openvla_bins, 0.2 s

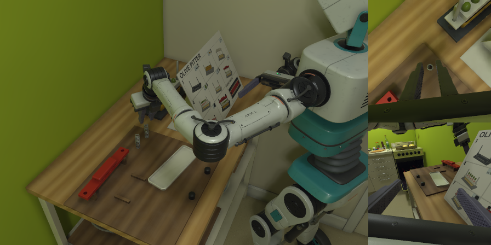R 270 -89 1249, -72 55 -43, -66 -32 68, 128. L -141 -17 1227, -21 46 86, 88 -29 38, 29. Base. Camera 885, 2 -77 -64

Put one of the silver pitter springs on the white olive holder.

128 128 128 128 128 128 255 127 137 134 128 128 128 57 128 128 128
